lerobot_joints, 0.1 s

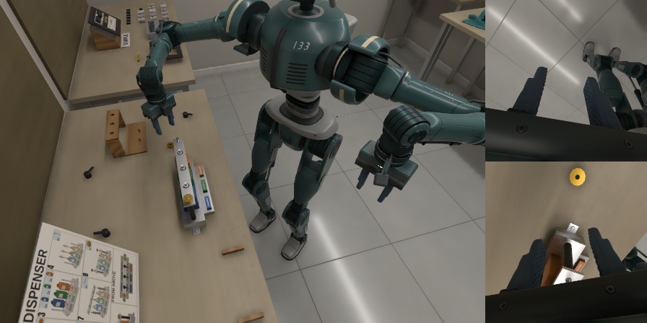R joints 58 64 -65 114 77 -92 129, 405 -293 984, 0 1 -100, -99 -13 0, 52. L joints 119 104 -102 132 -83 107 -150, 260 408 1110, -1 0 -100, -1 -100 0, 46. Torso joints 485. Base. Camera 771 486 1687, -47 -48 -74, -70 71 -2
{"right_j1.pos": 58.5, "right_j2.pos": 63.6, "right_j3.pos": -65.0, "right_j4.pos": 113.6, "right_j5.pos": 76.5, "right_j6.pos": -91.8, "right_j7.pos": 129.1, "right_grip.pos": 48, "left_j1.pos": 119.3, "left_j2.pos": 103.9, "left_j3.pos": -102.0, "left_j4.pos": 132.2, "left_j5.pos": -83.4, "left_j6.pos": 107.0, "left_j7.pos": -150.3, "left_grip.pos": 41, "t1.pos": 485.1, "forward.pos": 0.0, "left.pos": 0.0, "turn_left.pos": 0.0}

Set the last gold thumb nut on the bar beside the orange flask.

{"right_j1.pos": 51.8, "right_j2.pos": 70.0, "right_j3.pos": -66.8, "right_j4.pos": 113.0, "right_j5.pos": 73.5, "right_j6.pos": -83.2, "right_j7.pos": 119.7, "right_grip.pos": 48, "left_j1.pos": 119.3, "left_j2.pos": 103.8, "left_j3.pos": -102.0, "left_j4.pos": 132.1, "left_j5.pos": -83.5, "left_j6.pos": 107.0, "left_j7.pos": -150.3, "left_grip.pos": 41, "t1.pos": 485.1, "forward.pos": 0.2, "left.pos": 0.1, "turn_left.pos": 0.0}
